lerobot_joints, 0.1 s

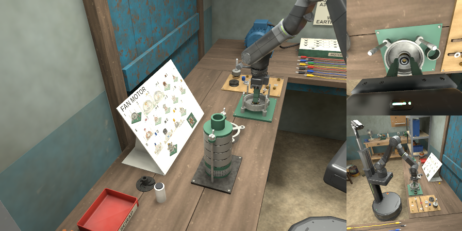R joints 3 48 86 0 47 -26, 567 -96 70, 0 0 -100, 38 -93 0, 31. Torso joints 470. Base. Camera 17 884 726, 63 -54 -56, -69 -72 -9
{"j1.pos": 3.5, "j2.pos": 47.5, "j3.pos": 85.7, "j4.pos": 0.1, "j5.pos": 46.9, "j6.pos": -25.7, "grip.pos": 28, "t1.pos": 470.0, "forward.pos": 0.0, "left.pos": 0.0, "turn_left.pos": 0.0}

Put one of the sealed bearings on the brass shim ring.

{"j1.pos": 3.5, "j2.pos": 47.5, "j3.pos": 85.7, "j4.pos": 0.1, "j5.pos": 46.9, "j6.pos": -25.8, "grip.pos": 0, "t1.pos": 470.0, "forward.pos": 0.0, "left.pos": 0.0, "turn_left.pos": 0.0}
